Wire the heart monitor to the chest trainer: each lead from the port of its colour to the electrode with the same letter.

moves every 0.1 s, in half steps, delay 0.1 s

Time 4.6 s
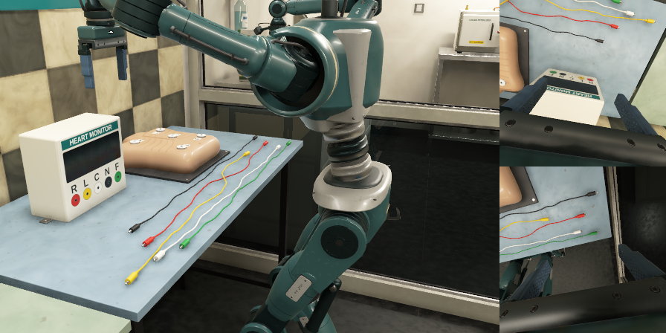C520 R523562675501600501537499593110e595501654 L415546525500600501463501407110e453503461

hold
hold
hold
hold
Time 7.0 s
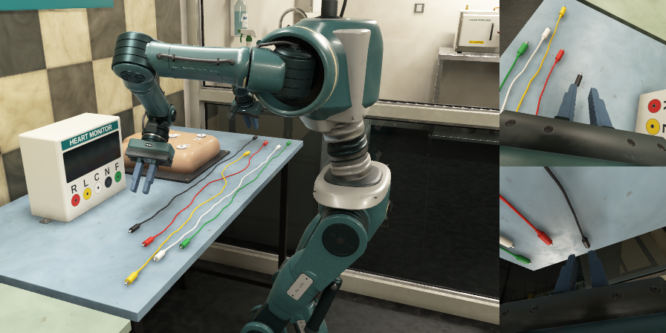C520 R502617688523580556411494545020e565565663 L431613513480574435403495524020e442528489

R494506505512490489500 L505524497494516494500
R499504504506496494500 L502510499
L502502501500502500500
R500500500 L500500500
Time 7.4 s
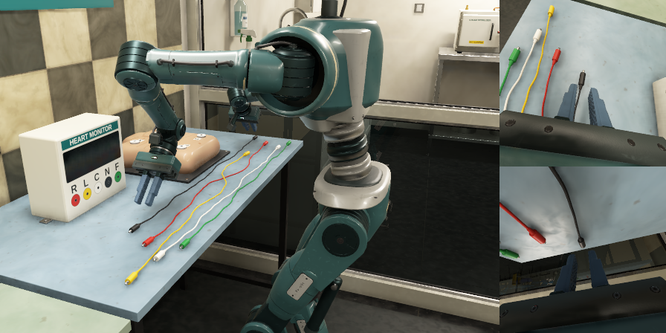C520 R501619689526570566407500536020e561568662 L433619513474571434407500537020e442532492

hold
hold
hold
R505510510 L497510489
R510520522 L492520477e498518480
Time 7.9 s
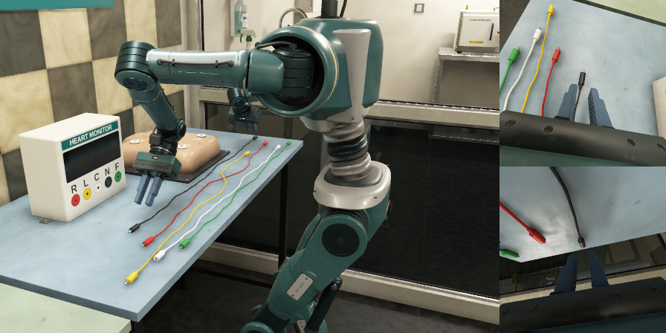C520 R501619689526570566407500536020e561568662 L433619513474571434407500537020e442532492

R512528529499500502500e506500500 L489530467e499532468
R512532531e510494503 L487534467499498502500e501532469
R511534526 L488536469e502536473
R508530521 L492532479e503536476
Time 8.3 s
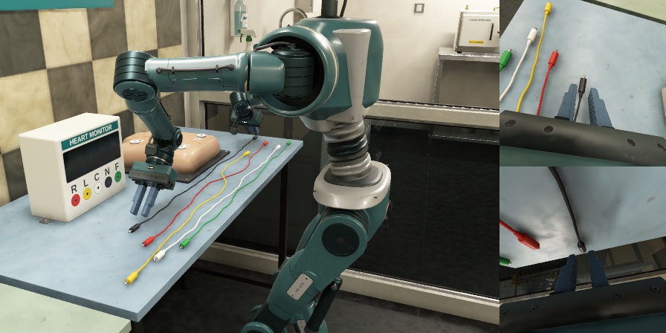C520 R503624694525571566407500536020e563568662 L431625507474571434407500536020e442537486

R505526512 L496526486
R502516507 L497518491
R501510502 L497510495
R501504502
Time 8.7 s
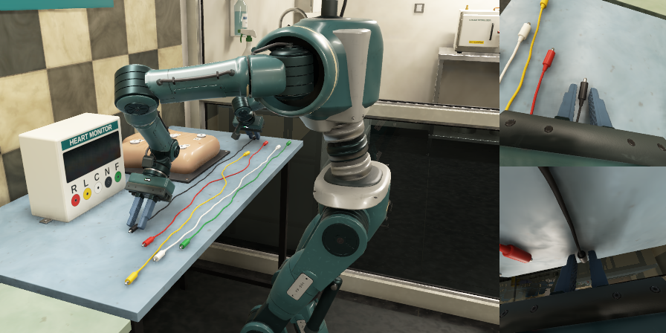C520 R504630698525571566407499536020e563568662 L429630503474570434407500536021e442543483

hold
hold
R501504502498500499496 L499502498500500500496
R501502502498500499480 L499502498500500500480
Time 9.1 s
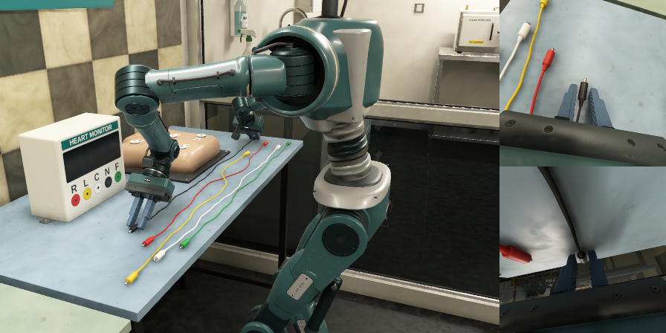C520 R504630698525571566407499536020e563568662 L429630503474570434407500536020e442543483

L498502499
hold
hold
R498500499 L498500499
R497482497 L499490502
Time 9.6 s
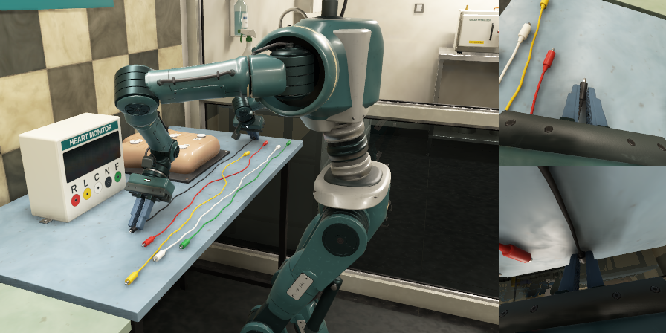C520 R505630698525571566407500536012e563568662 L429630503475570434407500535012e442543483

R493456489 L499478504500504500500
R489428480494504506500 L498462508500514500500
R483410472488508513500 L497454510500528500500
R480400469477512520500 L495448515500540500500
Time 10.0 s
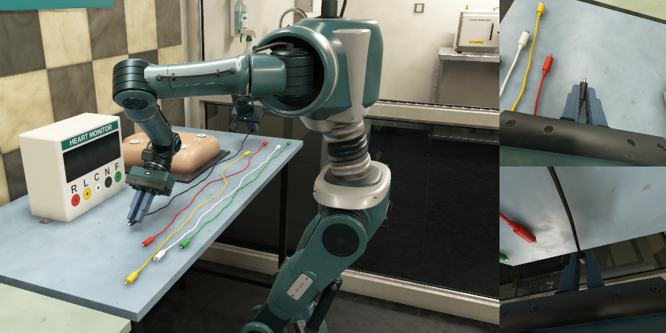C520 R503619695524574563407498538012e564565663 L429624504469570436409499543012e442539482

R476402461469516528500 L494448521500548500500
R468408446463520533500 L493450529498552499500
R460420432462520535500 L495454538498552499500
R448442415462520535500e482496503 L496462547501552498500e500474492
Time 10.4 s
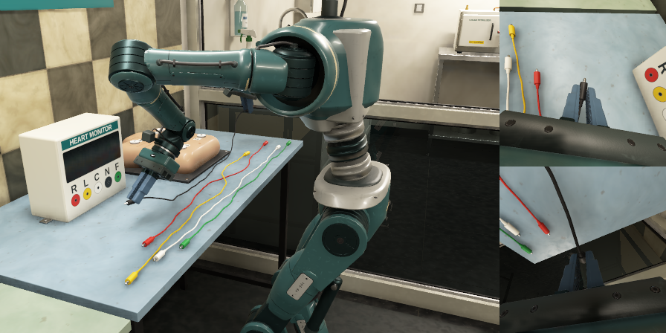C520 R497598685512590541415488551012e565558666 L428613509449570451431500572012e442530479

R441466405463520533500e477502499 L496472553501552498500e505486491
R435484397460520534500 L497482560500554500500e501496496
R434496394460518534500 L500492563500554500500e500508494
R434500394462518535500 L501500565500552500500e499522489
